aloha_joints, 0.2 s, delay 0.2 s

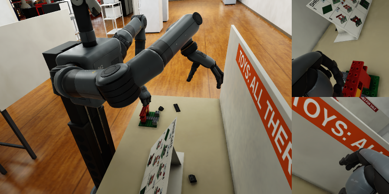R joints 94 42 -63 95 -113 91 -109, 537 51 1239, 0 0 -100, 100 0 0, 96, tips 17 -13 122, 29 106 123, 6 107 125, -18 107 121. L joints -40 109 -47 131 -88 -29 140, 148 269 882, 0 -1 -100, -83 56 0, 0, tips 15 -42 106, 24 -49 107, 6 -45 65, -13 -42 58. Torso joints 766. Base. Camera 590 -632 1606, -36 76 -55, 92 37 -9
[-0.704, 1.897, -0.824, 2.294, -1.532, -0.499, 2.447, 0.00, 0.015, -0.042, 0.106, 0.024, -0.049, 0.107, 0.006, -0.045, 0.065, -0.013, -0.042, 0.058, 1.642, 0.731, -1.092, 1.655, -1.980, 1.583, -1.910, 1.00, 0.017, -0.013, 0.122, 0.029, 0.106, 0.123, 0.006, 0.107, 0.125, -0.018, 0.107, 0.121, 0.766, 0.000, 0.000, 0.000]

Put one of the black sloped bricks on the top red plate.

[-0.742, 1.979, -0.891, 2.367, -1.254, -0.768, 2.521, 0.26, 0.016, -0.018, 0.108, 0.026, -0.075, 0.109, 0.006, -0.043, 0.075, -0.013, -0.040, 0.066, 1.642, 0.730, -1.092, 1.657, -1.981, 1.583, -1.909, 1.00, 0.017, -0.013, 0.122, 0.029, 0.106, 0.124, 0.006, 0.107, 0.125, -0.018, 0.107, 0.121, 0.766, 0.000, 0.000, 0.000]
